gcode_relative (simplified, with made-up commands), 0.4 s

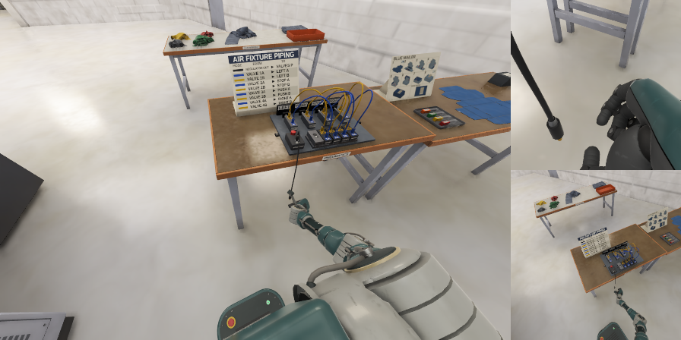R 475 -429 598, 54 6 -84, 2 -100 -6, 15, tips 17 26 107, 17 68 108, 6 44 74, -10 40 66, -21 39 60. Base. Head -23 50. Camera 123 -34 1485, 59 -24 -77, -39 -92 0

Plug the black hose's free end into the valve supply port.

G91 G1 X18.2 Y1.1 Z-2.2 A0.0 B-0.3 C0.0 S14.8
